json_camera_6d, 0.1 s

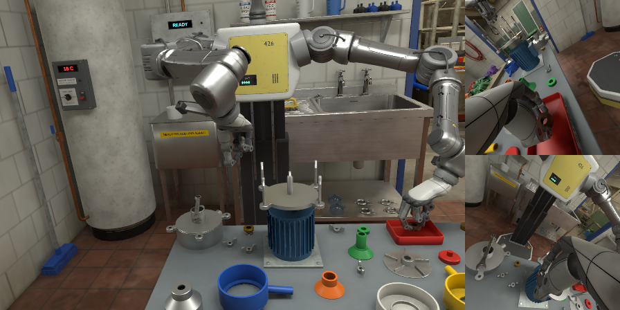R 6 21 860, 6 94 33, 43 -32 84, 1, tips 18 39 122, 19 64 123, 7 48 71, -11 45 62. L 541 203 1012, 7 94 33, 98 -13 14, 27, tips 15 -31 134, 26 -73 135, 7 -74 135, -11 -47 60. Base. Camera 602, -7 -94 -32
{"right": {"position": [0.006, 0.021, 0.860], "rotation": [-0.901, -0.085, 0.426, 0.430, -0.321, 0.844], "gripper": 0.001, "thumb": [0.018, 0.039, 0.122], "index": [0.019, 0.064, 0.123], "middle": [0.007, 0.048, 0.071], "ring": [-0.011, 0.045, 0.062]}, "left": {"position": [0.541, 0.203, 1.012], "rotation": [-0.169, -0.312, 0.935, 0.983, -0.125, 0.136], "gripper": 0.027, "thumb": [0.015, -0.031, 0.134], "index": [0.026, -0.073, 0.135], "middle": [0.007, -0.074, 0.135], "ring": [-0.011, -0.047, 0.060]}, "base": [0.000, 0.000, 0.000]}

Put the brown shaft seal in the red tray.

{"right": {"position": [0.006, 0.020, 0.860], "rotation": [-0.901, -0.085, 0.426, 0.430, -0.322, 0.844], "gripper": 0.000, "thumb": [0.016, 0.043, 0.121], "index": [0.020, 0.060, 0.121], "middle": [0.007, 0.047, 0.071], "ring": [-0.011, 0.045, 0.062]}, "left": {"position": [0.542, 0.219, 1.017], "rotation": [-0.169, -0.309, 0.936, 0.983, -0.126, 0.136], "gripper": 0.011, "thumb": [0.013, -0.052, 0.127], "index": [0.024, -0.063, 0.132], "middle": [0.007, -0.064, 0.131], "ring": [-0.011, -0.046, 0.061]}, "base": [0.000, 0.000, 0.000]}
